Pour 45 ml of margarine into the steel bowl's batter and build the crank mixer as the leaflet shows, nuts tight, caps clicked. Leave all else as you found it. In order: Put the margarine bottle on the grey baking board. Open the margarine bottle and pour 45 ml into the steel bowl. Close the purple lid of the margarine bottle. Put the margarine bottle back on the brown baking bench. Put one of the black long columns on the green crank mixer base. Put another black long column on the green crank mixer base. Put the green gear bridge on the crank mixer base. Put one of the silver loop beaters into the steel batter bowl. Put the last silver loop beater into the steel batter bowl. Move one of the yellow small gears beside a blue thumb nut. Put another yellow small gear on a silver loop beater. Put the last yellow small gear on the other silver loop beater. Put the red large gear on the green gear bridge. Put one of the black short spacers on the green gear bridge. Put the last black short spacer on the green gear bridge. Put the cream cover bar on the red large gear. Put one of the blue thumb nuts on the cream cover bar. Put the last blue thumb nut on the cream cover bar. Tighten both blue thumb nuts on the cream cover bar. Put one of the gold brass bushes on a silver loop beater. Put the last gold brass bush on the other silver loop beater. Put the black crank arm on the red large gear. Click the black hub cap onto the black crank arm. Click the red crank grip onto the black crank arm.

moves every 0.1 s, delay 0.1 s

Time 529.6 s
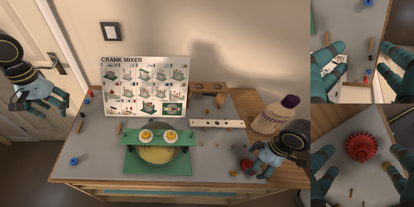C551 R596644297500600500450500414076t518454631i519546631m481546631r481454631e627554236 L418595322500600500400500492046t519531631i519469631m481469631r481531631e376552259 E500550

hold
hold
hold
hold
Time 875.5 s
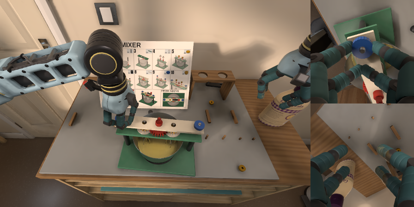C550 R581573319500600500424500565040t518472631i519528631m481528631r481472631e620543258 L474590311500600500539500592020t519518630i519482631m481496625r481504625e400549293 E500550

hold
hold
hold
hold
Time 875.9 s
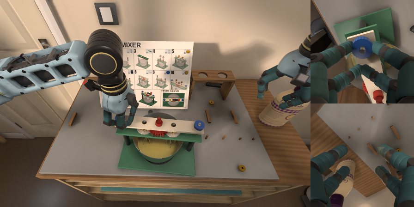C550 R581573319500600500424500565040t518472631i519528631m481528631r481472631e620543258 L474590311500600500539500592020t519518630i519482631m481496625r481504625e400549293 E500550

hold
hold
hold
hold
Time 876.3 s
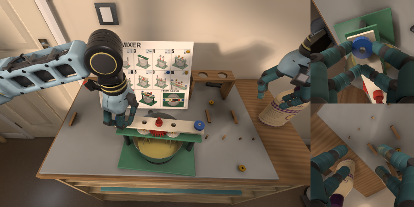C550 R581573320500600500424500565040t518472631i519528631m481528631r481472631e620543258 L474590311500600500539500592020t519518630i519482631m481496625r481504625e400549293 E500550

hold
hold
hold
hold
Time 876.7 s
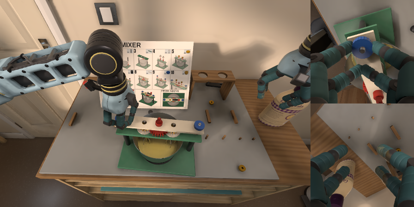C550 R581573319500600500424500565040t518472631i519528631m481528631r481472631e620543258 L474590311500600500539500592020t519518630i519482631m481496625r481504625e400549293 E500550

hold
hold
hold
hold
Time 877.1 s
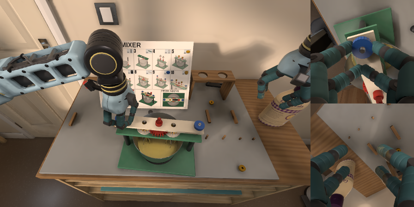C550 R581573320500600500424500565040t518472631i519528631m481528631r481472631e620543258 L474590311500600500539500592020t519518630i519482631m481496625r481504625e400549293 E500550

hold
hold
hold
hold
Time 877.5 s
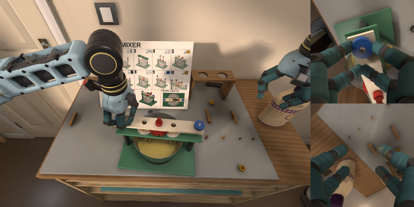C550 R581573320500600500424500565040t518472631i519528631m481528631r481472631e620543258 L474590311500600500539500592020t519518630i519482631m481496625r481504625e400549293 E500550

hold
hold
hold
hold
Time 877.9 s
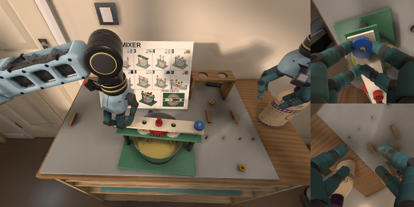C550 R581573320500600500424500565040t518472631i519528631m481528631r481472631e620543258 L474590311500600500539500592020t519518630i519482631m481496625r481504625e400549293 E500550

hold
hold
hold
hold
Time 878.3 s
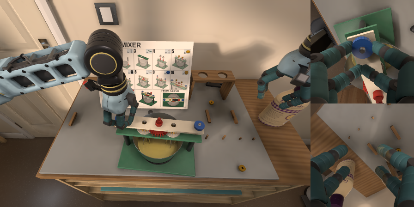C550 R581573320500600500424500565040t518472631i519528631m481528631r481472631e620543258 L474590311500600500539500592020t519518630i519482631m481496625r481504625e400549293 E500550

hold
hold
hold
hold
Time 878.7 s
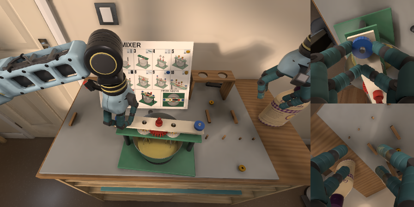C550 R581573320500600500424500565040t518472631i519528631m481528631r481472631e620543258 L474590311500600500539500592020t519518630i519482631m481496625r481504625e400549293 E500550

hold
hold
hold
hold
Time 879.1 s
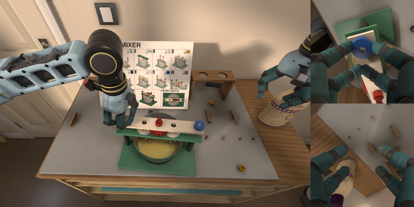C550 R581573320500600500424500565040t518472631i519528631m481528631r481472631e620543258 L474590311500600500539500592020t519518630i519482631m481496625r481504625e400549293 E500550

hold
hold
hold
hold
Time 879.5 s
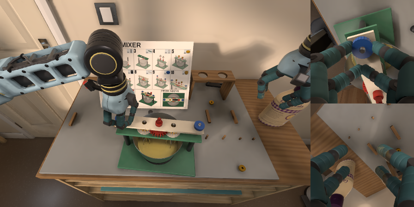C550 R581573320500600500424500565040t518472631i519528631m481528631r481472631e620543258 L474590311500600500539500592020t519518630i519482631m481496625r481504625e400549293 E500550

hold
hold
hold
hold
